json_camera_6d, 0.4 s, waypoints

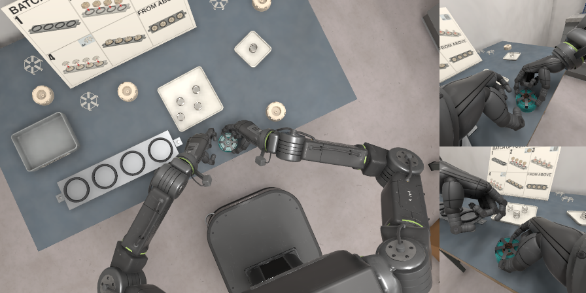R 27 -16 1125, -57 36 74, -50 -87 4, 33, tips 12 7 105, 13 68 105, 6 37 57, -8 34 52, -17 33 47. L -11 4 1084, 52 9 85, -7 100 -6, 22, tips 13 -15 90, 14 -63 91, 5 -37 62, -8 -34 56, -18 -33 50. Base. Camera 1149, 1 -5 -100
{"right": {"position": [0.027, -0.016, 1.125], "rotation": [-0.653, 0.347, -0.674, -0.498, -0.866, 0.037], "gripper": 0.033, "thumb": [0.012, 0.007, 0.105], "index": [0.013, 0.068, 0.105], "middle": [0.006, 0.037, 0.057], "ring": [-0.008, 0.034, 0.052], "little": [-0.017, 0.033, 0.047]}, "left": {"position": [-0.011, 0.004, 1.084], "rotation": [0.853, 0.034, -0.522, -0.074, 0.996, -0.056], "gripper": 0.022, "thumb": [0.013, -0.015, 0.090], "index": [0.014, -0.063, 0.091], "middle": [0.005, -0.037, 0.062], "ring": [-0.008, -0.034, 0.056], "little": [-0.018, -0.033, 0.050]}, "base": [0.000, 0.000, 0.000]}

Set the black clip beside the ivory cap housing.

{"right": {"position": [0.030, -0.019, 1.104], "rotation": [-0.654, 0.343, -0.674, -0.493, -0.869, 0.036], "gripper": 0.019, "thumb": [0.013, 0.020, 0.104], "index": [0.014, 0.056, 0.104], "middle": [0.006, 0.037, 0.054], "ring": [-0.008, 0.034, 0.050], "little": [-0.017, 0.033, 0.045]}, "left": {"position": [-0.012, 0.004, 1.084], "rotation": [0.852, 0.034, -0.522, -0.074, 0.996, -0.055], "gripper": 0.022, "thumb": [0.013, -0.015, 0.090], "index": [0.014, -0.063, 0.091], "middle": [0.006, -0.037, 0.062], "ring": [-0.008, -0.033, 0.055], "little": [-0.018, -0.033, 0.050]}, "base": [0.000, 0.000, 0.001]}
